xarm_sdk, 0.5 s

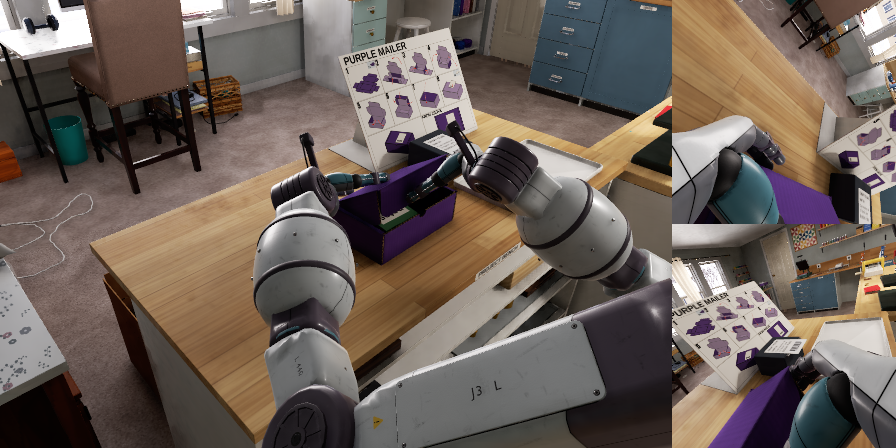R 658 -127 118, 72 12 -68, 17 -99 1, 119, tips 21 -14 151, 30 131 153, 6 130 155. L 758 -29 98, -13 -97 -19, -77 -2 64, 99, tips 23 1 154, 30 -118 155, 6 -119 154. Base. Camera 105 647 652, 61 -56 -57, -68 -74 0
right.set_servo_cartesian([657.5, -126.7, 117.9, 178.9, -47.1, 10.6])
right.set_gripper_position(850)
right.move_thumb(21.2, -13.9, 151.4)
right.move_index(29.7, 131.4, 152.9)
right.move_middle(5.7, 129.8, 154.9)
left.set_servo_cartesian([757.6, -28.8, 98.5, 106.2, -48.2, -19.8])
left.set_gripper_position(708)
left.move_thumb(23.1, 1.3, 153.7)
left.move_index(29.5, -117.7, 154.8)
left.move_middle(6.1, -118.6, 154.5)
base.move(0.0, 0.0, 0.0)

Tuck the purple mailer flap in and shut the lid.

right.set_servo_cartesian([646.8, -126.2, 100.8, 178.5, -46.9, 10.8])
right.set_gripper_position(832)
right.move_thumb(22.0, -8.5, 152.3)
right.move_index(30.4, 127.7, 153.8)
right.move_middle(5.7, 129.3, 154.9)
left.set_servo_cartesian([748.0, -29.6, 86.2, 115.6, -57.1, -28.5])
left.set_gripper_position(715)
left.move_thumb(19.6, 2.6, 152.7)
left.move_index(29.5, -117.9, 154.7)
left.move_middle(5.3, -116.9, 154.5)
base.move(-0.1, 0.1, 0.0)
